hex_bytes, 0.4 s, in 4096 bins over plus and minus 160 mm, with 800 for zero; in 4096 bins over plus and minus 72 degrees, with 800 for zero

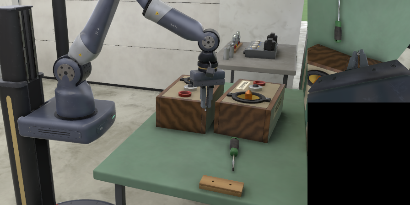R 182 418 1160, 0 100 0, -97 0 -25, 9. Base. Camera 575, 0 33 94, 100 0 0

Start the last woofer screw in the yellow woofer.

41A76E72180180162BFFF800800800
